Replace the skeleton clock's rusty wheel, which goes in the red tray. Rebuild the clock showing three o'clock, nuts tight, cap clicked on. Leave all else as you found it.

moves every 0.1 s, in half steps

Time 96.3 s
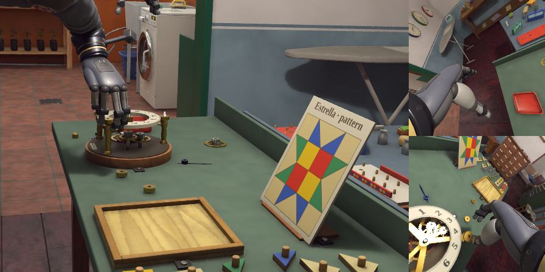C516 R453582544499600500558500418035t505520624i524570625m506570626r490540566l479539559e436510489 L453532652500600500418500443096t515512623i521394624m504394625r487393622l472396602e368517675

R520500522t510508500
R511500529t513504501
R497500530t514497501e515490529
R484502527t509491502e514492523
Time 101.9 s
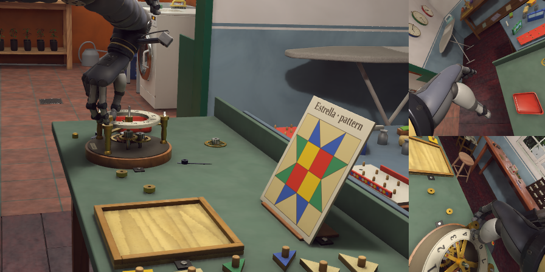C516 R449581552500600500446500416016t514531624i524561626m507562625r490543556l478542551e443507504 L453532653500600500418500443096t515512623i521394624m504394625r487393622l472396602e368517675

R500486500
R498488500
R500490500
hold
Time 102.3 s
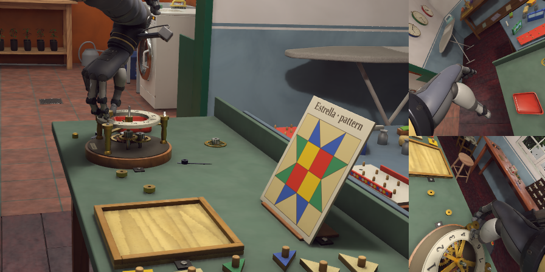C516 R449578552500600500446500416016t514531624i524561626m507562625r490543556l478542551e443506504 L453532653500600500418500443096t515512623i521394624m504394625r487393622l472396602e368516675

Rt503511498m499496498
hold
hold
hold
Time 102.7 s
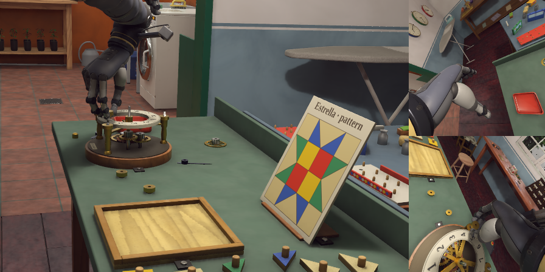C516 R449578552500600500446500416016t515530624i524561626m506562625r490543556l478542551e443506504 L453532653500600500418500443096t515512623i521394624m504394625r487393622l472396602e368516675

hold
Re500510498
Re499522492
Re499528490
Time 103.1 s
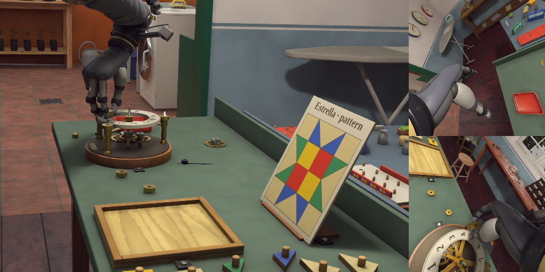C516 R449578552500600500446500416016t515530625i524561626m506562625r490543556l478542551e443508503 L453532653500600500418500443096t515512623i521394624m504394625r487393622l472396602e368516675

Re497534492 Le500502500
Re497532494
Re496532496
hold
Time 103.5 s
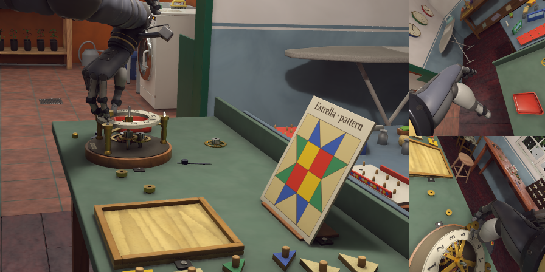C516 R449578552500600500446500416016t515530625i524561626m506562625r490543556l478542551e442515502 L453532653500600500418500443096t515512623i521394624m504394625r487393622l472396602e368516675

hold
hold
R498496496500512500500
R499492488500530498500e494484481
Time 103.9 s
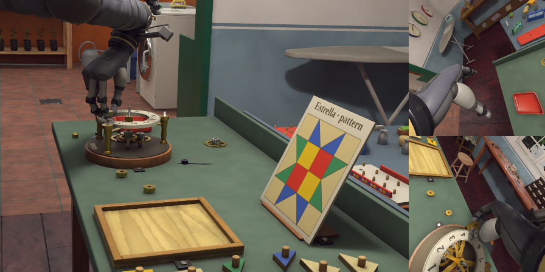C516 R449578552500600500443500418016t515530625i524561626m506562625r490543556l478542551e442516501 L453532653500600500418500443096t515512623i521394624m504394625r487393622l472396602e368516675

R500498476500556498500e487486469
R501504468500580498500e476494450
R499512462502592498500
R500516458502598498500t501512496
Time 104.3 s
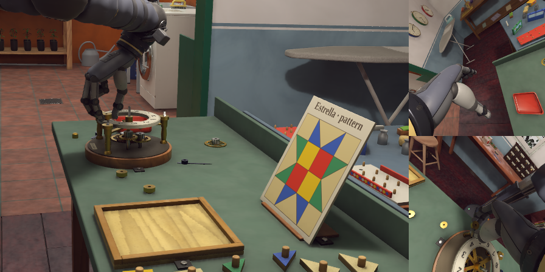C516 R449579545502600500409502460016t515530625i524561626m506562625r490543556l478542551e437514491 L453532653500600500418500443096t515512623i521394624m504394625r487393622l472396602e368516675

R500518458502600498500t501514495i499492497m500495498
R500520460502600496500t501516495i499491497
R500520460504600496500i499490497m500494498
R500522460504600496500
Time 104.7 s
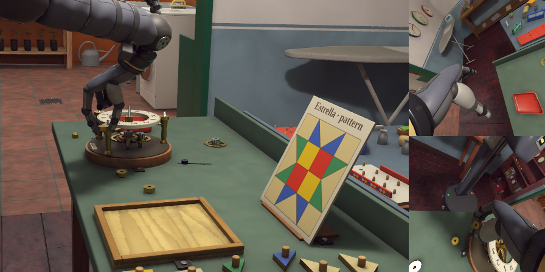C516 R449583536504600499406504534015t515531624i524561626m506562625r490543556l478542551e424514474 L453532653500600500418500443096t515512623i521394624m504394625r487393622l472396602e368516675

R500524460504598498500
R498524460506598497500
R500526460506600497500
R500526460506600497500e416478452
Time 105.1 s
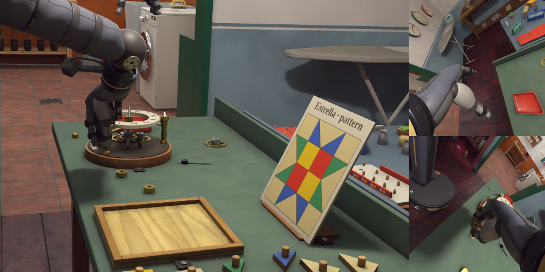C516 R449589527505600499456503590015t514531624i525561626m506562625r490543556l478542551e406509461 L453532653500600500418500443096t515512623i521394624m504394625r487393622l472396602e368516675

R498528460506598497500
R497528462506596497500
R499528466506586497500
R500526472504574496500t503515495m500493497
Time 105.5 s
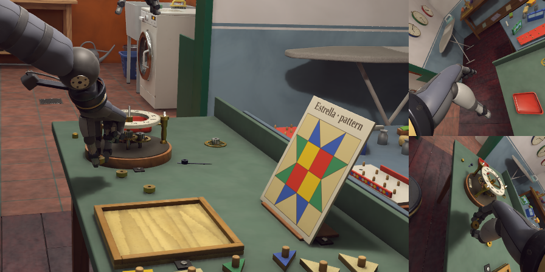C516 R449595519506600500525499597015t514531624i525561626m506562625r490543556l478542551e391503454 L453532652500600500418500443096t515512623i521394624m504394625r487393622l472396602e368516675

R500524476502562496500
R499520486502540498500
R501514494504522498500
R503510494502514498500
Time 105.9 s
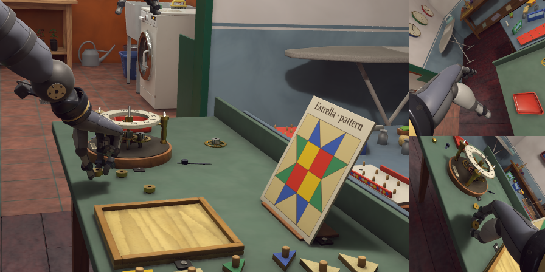C516 R449599515508600499555496583015t515531624i525561626m506562625r490543556l478542551e393497456 L453532653500600500418500443096t515512623i521394624m504394625r487393622l472396602e368516675

R501512494500512498500e546460528
R498514498500512500500e552460531
R498514500502512500500e544474528
R498516496500510500500
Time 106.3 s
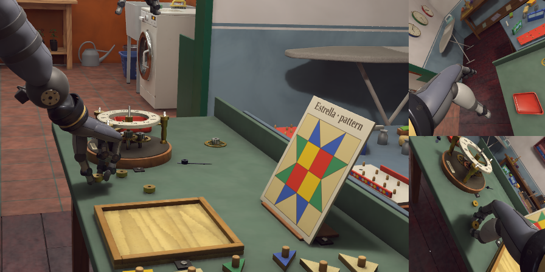C516 R450602514508600499563495578015t515531624i525561626m506562625r490543556l478542551e402490461 L453532653500600500418500443096t515512623i521394624m504394625r487393622l472396602e368516675

R496520496500506500500
R498518496
R500510498
hold
